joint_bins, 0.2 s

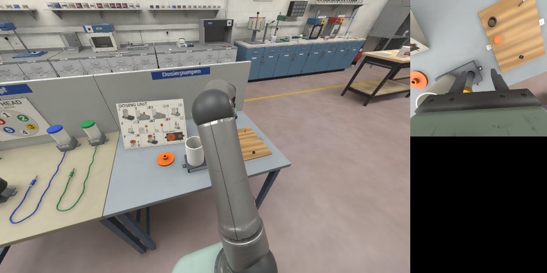R joints -10 37 -40 85 26 60 166, 613 -172 1061, 12 -5 -99, -35 -94 1, 56. Torso joints 551. Base. Head -17 41. Camera 13 125 1570, 72 -22 -66, -30 -96 0

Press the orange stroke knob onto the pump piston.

142 131 135 147 146 78 107 131 128 128 128 128 128 128
